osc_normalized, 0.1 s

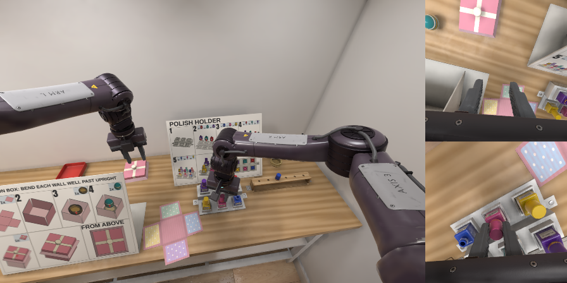R 486 -101 73, 0 0 -100, 41 91 0, 19. L 610 206 214, 0 0 -100, 17 -99 0, 40. Base. Camera 140 -12 698, 73 -11 -68, -14 -99 0

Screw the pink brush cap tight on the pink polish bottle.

[0.000, 0.002, -0.002, 0.000, 0.000, -0.345, 1.00, 0.000, 0.000, 0.000, 0.000, 0.000, 0.000, 0.27, 0.000, 0.000, 0.000]
